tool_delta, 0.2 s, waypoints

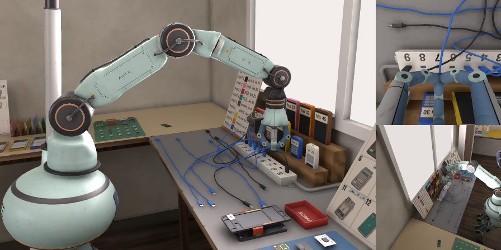R 276 429 1106, -1 100 -1, 23 1 97, 1, tips 0 -6 133, 9 7 133, -7 5 131. Base. Camera 515, -1 29 96, 100 4 0

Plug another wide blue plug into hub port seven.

R516493518501503500499t500505497i496496497m503498498 B500500500
